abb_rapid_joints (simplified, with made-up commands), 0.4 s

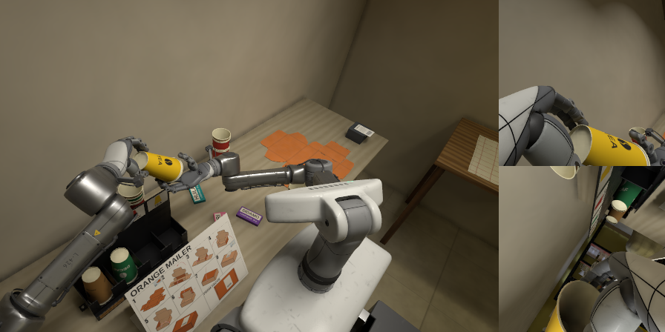R joints 35 55 -52 104 -2 32 -114, 605 -87 469, 18 68 71, 9 71 -70, 92, tips 10 -2 134, 25 107 135, 7 106 135, -11 103 131. L joints 59 52 -41 130 50 -51 66, 599 5 558, 14 -62 -77, -77 42 -48, 52, tips 13 -17 134, 25 -85 135, 7 -86 136, -11 -46 62. Torso joints 883. Base. Camera 22 317 1164, 42 -60 -69, -74 -66 12
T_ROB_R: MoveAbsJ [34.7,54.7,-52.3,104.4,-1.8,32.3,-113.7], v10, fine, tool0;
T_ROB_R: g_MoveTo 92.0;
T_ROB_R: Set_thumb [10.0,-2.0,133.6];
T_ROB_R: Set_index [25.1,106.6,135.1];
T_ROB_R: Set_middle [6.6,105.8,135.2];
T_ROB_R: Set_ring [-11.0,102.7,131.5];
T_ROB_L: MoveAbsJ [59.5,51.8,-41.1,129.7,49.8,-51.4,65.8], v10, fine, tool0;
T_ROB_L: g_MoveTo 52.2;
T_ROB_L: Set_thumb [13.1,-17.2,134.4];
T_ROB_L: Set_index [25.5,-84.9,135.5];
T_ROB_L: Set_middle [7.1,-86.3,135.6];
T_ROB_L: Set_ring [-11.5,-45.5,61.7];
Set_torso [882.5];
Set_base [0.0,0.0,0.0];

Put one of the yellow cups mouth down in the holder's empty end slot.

T_ROB_R: MoveAbsJ [41.7,64.3,-59.2,104.1,-6.4,33.5,-106.4], v100, fine, tool0;
T_ROB_R: g_MoveTo 103.7;
T_ROB_R: Set_thumb [9.0,-10.0,132.6];
T_ROB_R: Set_index [25.1,112.6,135.1];
T_ROB_R: Set_middle [6.6,112.8,135.2];
T_ROB_R: Set_ring [-11.0,112.9,131.5];
T_ROB_L: MoveAbsJ [59.7,52.9,-40.5,129.9,51.3,-51.1,65.5], v20, fine, tool0;
T_ROB_L: g_MoveTo 36.0;
T_ROB_L: Set_thumb [12.1,-25.6,133.2];
T_ROB_L: Set_index [25.5,-81.9,135.5];
T_ROB_L: Set_middle [7.1,-80.2,134.5];
